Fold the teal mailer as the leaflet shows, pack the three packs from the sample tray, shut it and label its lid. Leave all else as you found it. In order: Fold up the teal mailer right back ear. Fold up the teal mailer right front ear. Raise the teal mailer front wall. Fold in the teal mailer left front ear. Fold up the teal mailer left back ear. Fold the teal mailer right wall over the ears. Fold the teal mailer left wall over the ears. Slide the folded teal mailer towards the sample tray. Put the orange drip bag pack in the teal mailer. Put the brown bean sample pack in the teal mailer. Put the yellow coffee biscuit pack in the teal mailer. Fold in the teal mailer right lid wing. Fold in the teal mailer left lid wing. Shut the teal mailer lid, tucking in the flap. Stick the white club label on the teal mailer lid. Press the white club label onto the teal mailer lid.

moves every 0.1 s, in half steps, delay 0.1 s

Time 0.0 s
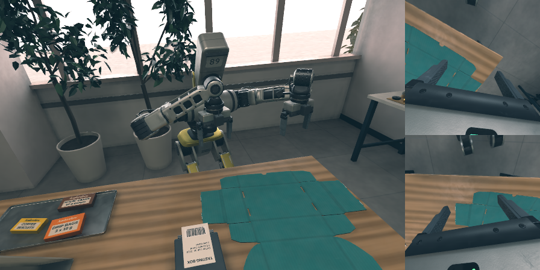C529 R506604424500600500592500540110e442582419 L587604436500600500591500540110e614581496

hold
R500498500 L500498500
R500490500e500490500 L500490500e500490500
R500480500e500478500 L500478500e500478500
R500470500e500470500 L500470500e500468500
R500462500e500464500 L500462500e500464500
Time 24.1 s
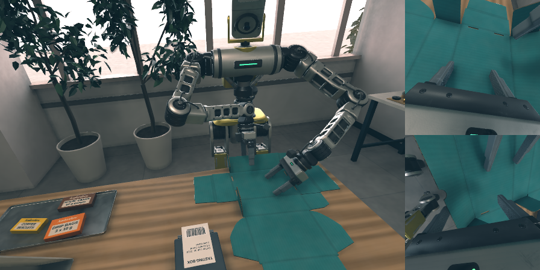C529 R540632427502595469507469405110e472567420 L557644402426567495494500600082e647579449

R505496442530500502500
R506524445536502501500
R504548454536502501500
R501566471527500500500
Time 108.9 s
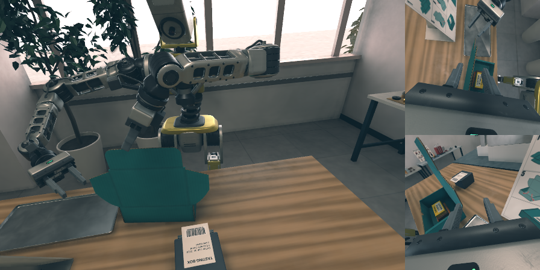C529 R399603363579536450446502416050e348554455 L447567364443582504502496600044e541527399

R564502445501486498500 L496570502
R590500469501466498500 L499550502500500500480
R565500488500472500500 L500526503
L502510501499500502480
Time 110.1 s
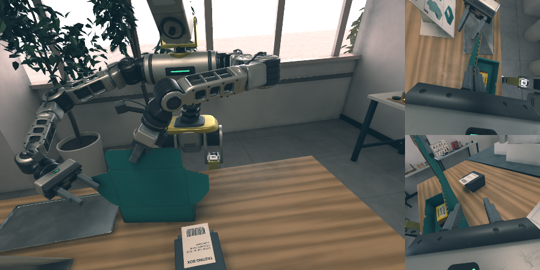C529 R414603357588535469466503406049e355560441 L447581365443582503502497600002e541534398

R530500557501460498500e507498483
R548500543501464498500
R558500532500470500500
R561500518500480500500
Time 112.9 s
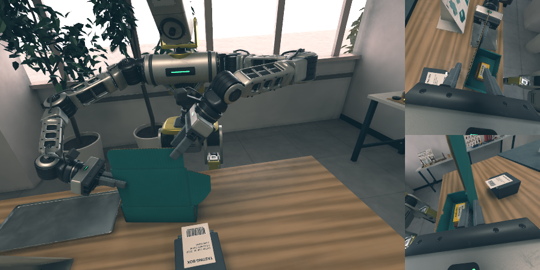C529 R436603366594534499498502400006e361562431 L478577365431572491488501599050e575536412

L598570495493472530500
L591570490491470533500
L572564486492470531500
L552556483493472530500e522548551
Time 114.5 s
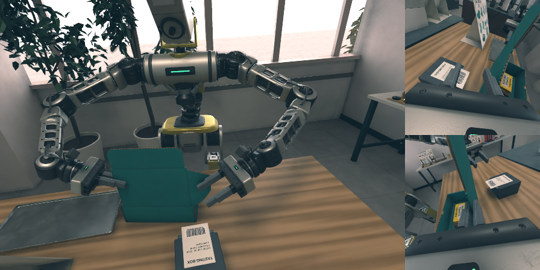C529 R436603367594534499499502400006e361562431 L493603350413535466463497593050e583566425

L509498559500526500500
L499498569502536501500
L478500561502540501500
L457500548499538502500
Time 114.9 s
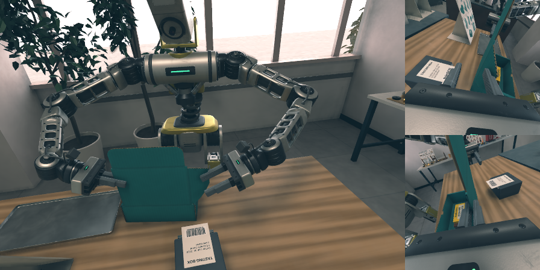C529 R436603367594533501500502400006e362562431 L493603361408535484482497598050e585566427

L442500539499534502500e468504466
L436500527502522501500
L437500511
L442502495
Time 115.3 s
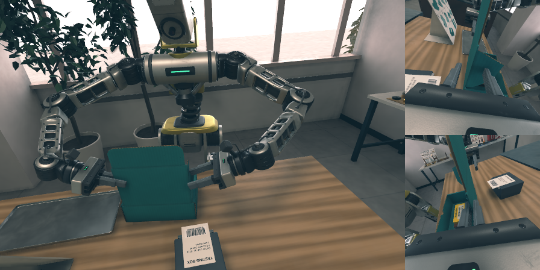C529 R436603367594533502501502400006e362562431 L482603368406534503502497600050e580568422

L446502483500500500460
L460502483500500500460
L477500491500498500460
L491500496500498500482
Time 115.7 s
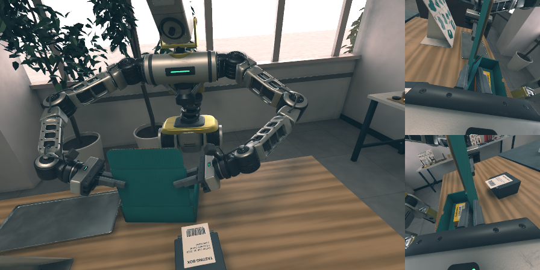C529 R436603367594533500499502400006e361562431 L473603366406534503502497600009e572569416

hold
hold
L497500498500498500540
L503500500500496500540
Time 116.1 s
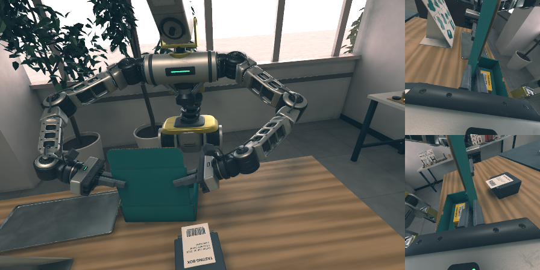C529 R436603367594533500499503400006e362562431 L473603366406534504504497600007e572569416

L520500510500496500537
L543500516
L553500512
L556500504
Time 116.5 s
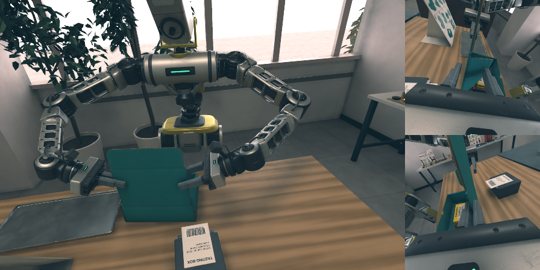C529 R436603367594533500499502400006e361562431 L480603369406534503502497600050e578568420

L565500495
L566494494500500497464
L525456510500500490500
L477414528500502483500e522430494
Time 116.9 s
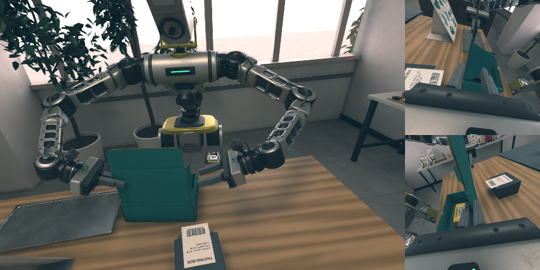C529 R436603367594533500499502400006e361562431 L491599369407537503502497600014e584565425

L451394534502502477500
L444394526502502474500
L436400513502502470500
L430408498502502467500
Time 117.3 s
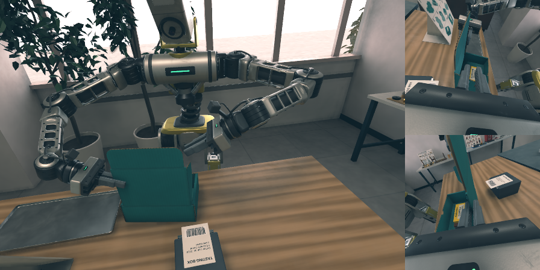C529 R436603367594533499499502400006e361562431 L479576375416554505503496600014e581546417

L421426472501500461500
L416450449502500460500
L420480430501502464500e358434441
L431506418501502468500e353460455
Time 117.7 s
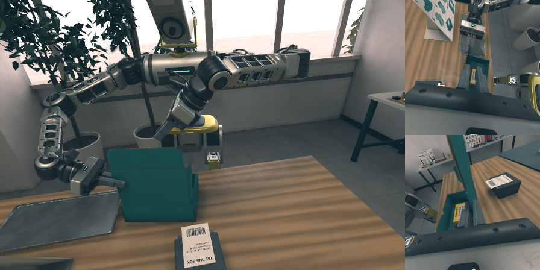C529 R436603367594533499499502400006e361562431 L462565365435576507502493600014e556528403

L450538439499500477500e394500472
L470574473e453532486
L489568495e490532493
L498530499
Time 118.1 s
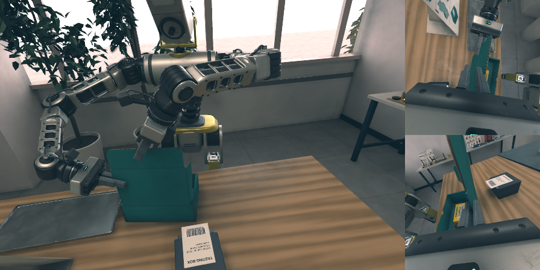C529 R436603367594533500499502400006e361562431 L454575357443582507502493600014e542530399

hold
hold
hold
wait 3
L501502518514500501514
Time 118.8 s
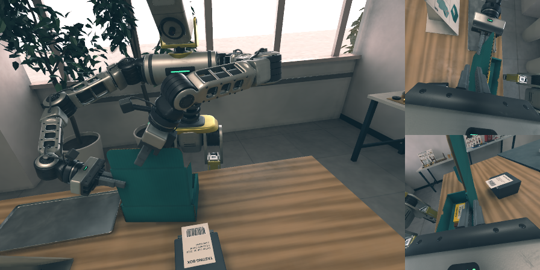C529 R436603367594533500499502400006e361562431 L454577357443582506502494600014e542531398

L502506538527500500530
L501520543533500499500
L499534542533502499507
L499550536530502500500
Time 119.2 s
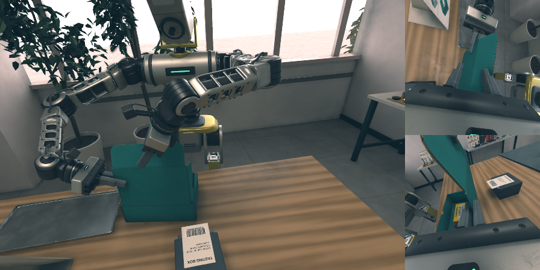C529 R436603368594533501501501400006e362562431 L455580365443578523501472596050e542536398

L498560530524502498491
L499566519510500497500
L499560509496500499500
R498506496503504502500 L499540504
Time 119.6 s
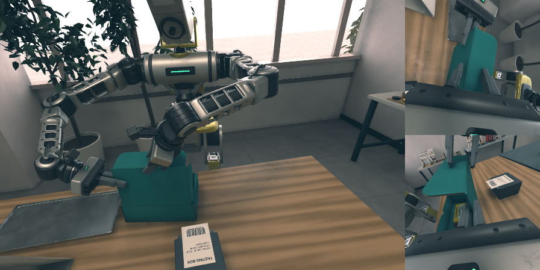C529 R436603367594533500500502400006e362562431 L455589369443576532502463593041e541541398

hold
hold
hold
R496502499502504501540
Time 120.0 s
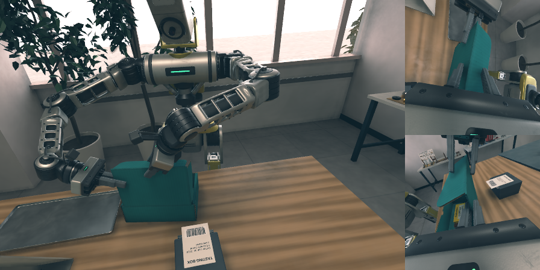C529 R436603367594533500500502400006e362562431 L454592370443576530502464593041e542543398

R492500501502504501540
R475498511500502503529
R459496519
R449498515500502500500
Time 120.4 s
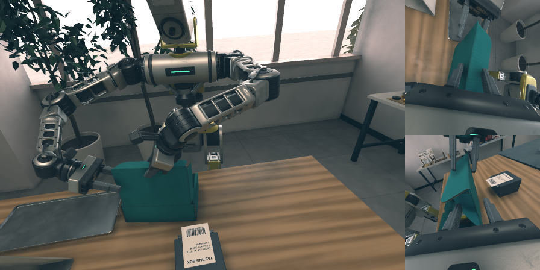C529 R431603369594535499498503400050e359560435 L454592370443576530502464593041e542543398

R444500506
R434502499
R423504501500502503500
R412510522502512514500
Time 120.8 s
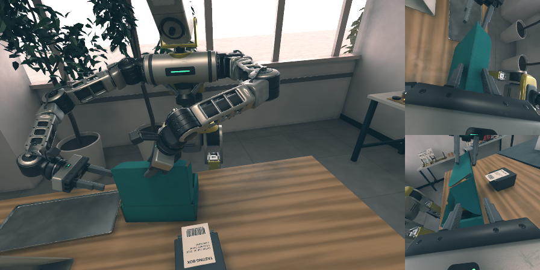C529 R417603370594535498497503400050e356559438 L454592370443576530502464593041e542543398

R405516549502522524500
R400518563503528530500 L500506500
R406518561504528528500
R443510538503518517500 L500506497498500499500
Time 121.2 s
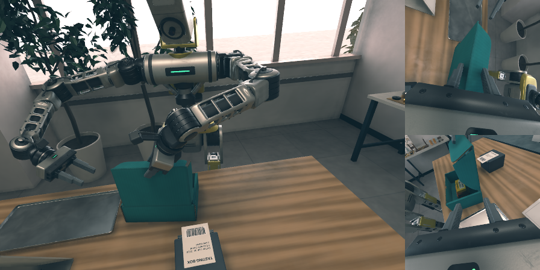C529 R396606382583553482477503403050e347550458 L454592370443576530502464593041e542543398

R482504511
hold
hold
L500504500
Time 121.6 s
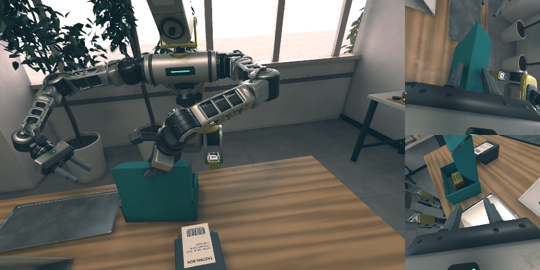C529 R393607383581555480475502403050e346549461 L454592369443576530502464593041e542543398

L500506503496500499500
L505510516484502495500
L511514533470502490500
L511520550453502486500e539436511
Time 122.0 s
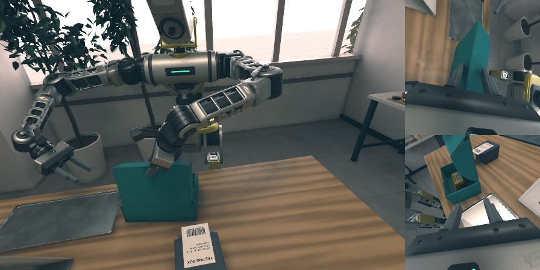C529 R393607383581555480475502403050e346549461 L455593372445580525502472596041e544542398

R500500500 L507528562441502482497e522412514
L506536564439500478508e486406512
L505542558443498476500
L505546551446498476500
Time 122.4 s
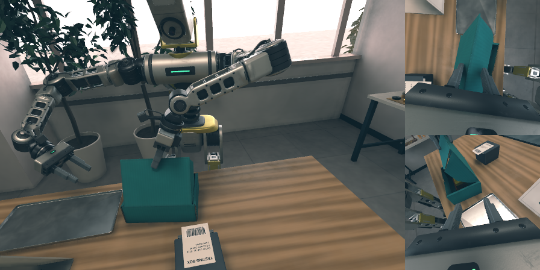C529 R393607383581555480475502403050e346549461 L456599385457590489501513599040e547525401

L504552545448496477500
L503554540447492481500
L501552533448490487500
L499552529448492490500
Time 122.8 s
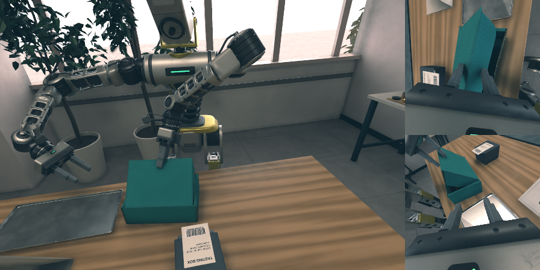C529 R393607383581555480475502403050e346549461 L457611395474581448502554584041e523521400

L500550524450494494500e402584503
L499548519456498500515e433604503
L499536514487500501500e487574498
L501520516531500498500
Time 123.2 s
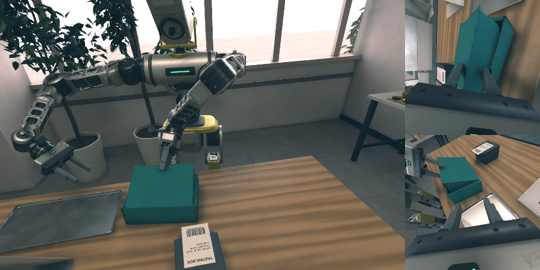C529 R393607383581555480475502403050e346549461 L456620400477565428501575567056e509539400

L503510517561500498500
L501504518571500497506
L501506518568500498500
L499510519563500499500
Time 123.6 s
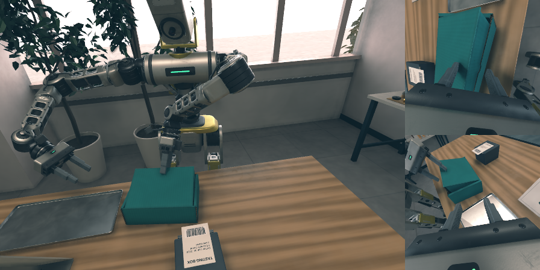C529 R393607383581555480475502403050e346549461 L457622403479591465502536593062e525534398

L497518515549500501500
L497524508533500502500e520514497
L499528504520500500500
L502530501
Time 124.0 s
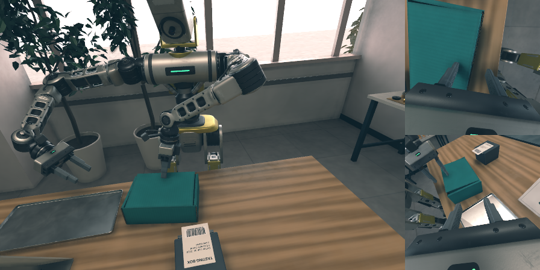C529 R393607383581555480475502403050e347548460 L456626405479597491502510600062e529537397

L502524501503500500500
hold
hold
R507502498501498506470 L503504500
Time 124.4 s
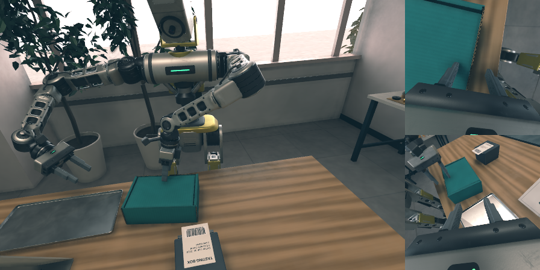C529 R393607383581555480475502403050e347548460 L456628405479597491502509600062e529539397

R544508497502486521500 L504480501
R583512498503472537500 L511456495502496504474
R601512497504468545500 L528454471507472527500
R594512497503470544500 L546468447511448553500
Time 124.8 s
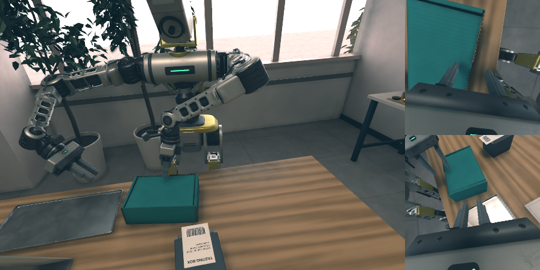C529 R408609383569573494491500400020e349550452 L459622403472596492493507600036e538536397

R557506497500482530500 L557476435513436564500
R518502499 L559478432515434565500
L558482434516434563500
L561484430514434562500
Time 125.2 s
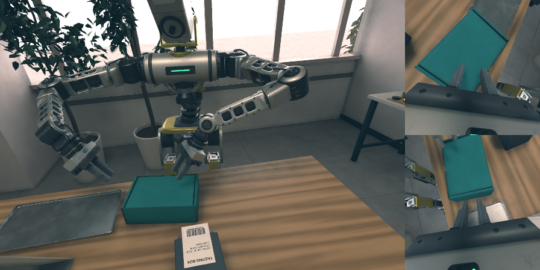C529 R416610383559581499499500400020e351550446 L470617390440578480453486587036e566545406

L560490435512440558500
L556494440511446553500e560578588
Re500494497 L550496445510452547500e538574580
L545498451508456543500e522574575
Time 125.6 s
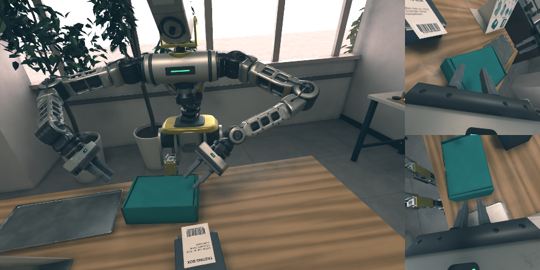C529 R415610383559581499499500400020e351551446 L483615377426552457433454558036e586563426

L545500456507460537500e507574572
L542500456507462537500e495582575
L543502455507460537500e480592582
L546506454509458539500e463594585
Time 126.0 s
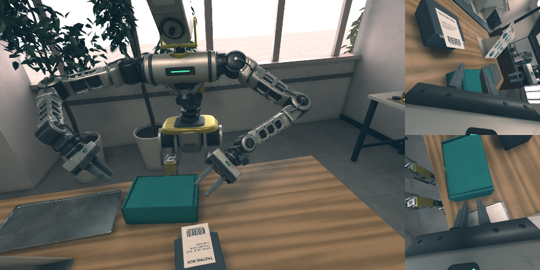C529 R415610383559581499499500400020e351550446 L492615367429534438436432535036e588579442

L550506455509458539500e450588580
L538506468504470528500e457562555
L515504486501486513500
hold
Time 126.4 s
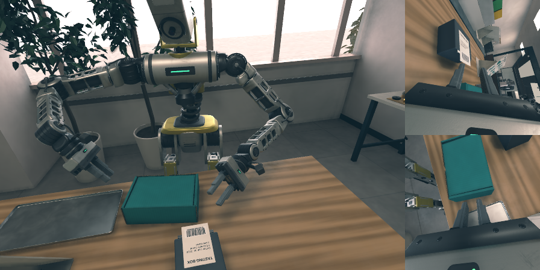C529 R415610383559581499499500400020e351550446 L502616359441522423448416517036e579596458

hold
hold
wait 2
L499500502
hold
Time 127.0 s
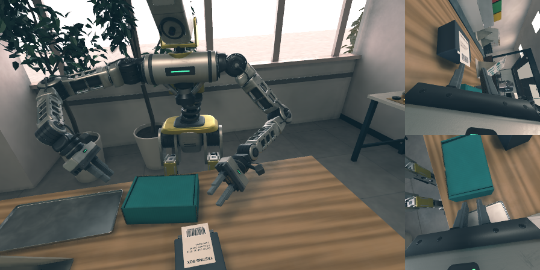C529 R415610383559581499499500400020e351550446 L501616359441522422448416517036e579597458

hold
L489520487515494531494
L480540476529488563500
L478548472534486576500
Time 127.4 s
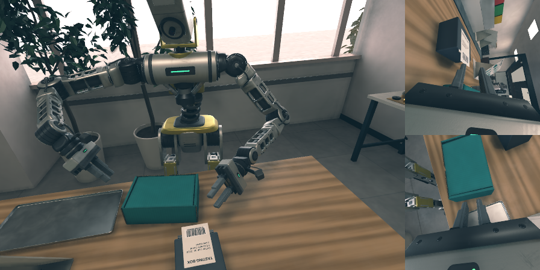C529 R415610383559581499499500400020e351550446 L499620357440516422468405505030e574600457

L481544469531486570496e464518471
L477532464521490543500e468508459
L475516460507496515494
L478506472
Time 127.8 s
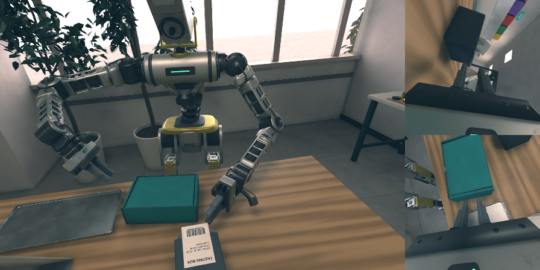C529 R415610383559581499499500400020e351550446 L495627350441507419502401490020e568603452

L489504485501500498480
L495502494
L498500496
L498502496
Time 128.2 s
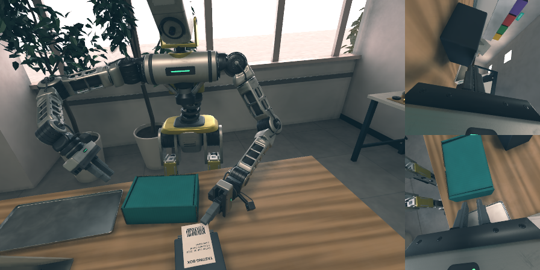C529 R416610383559581499499500400020e351550446 L493627347441507419502401490000e565603448

hold
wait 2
Le503496492
Le508490486
Le510488483
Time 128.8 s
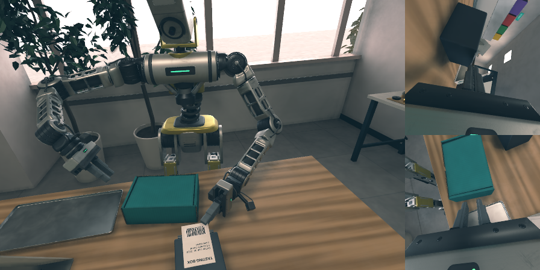C529 R415610383559581499499500400020e351550446 L493627347441507419502401490000e566602447

Le513484479
Le512480477
Le513476472
Le514474468
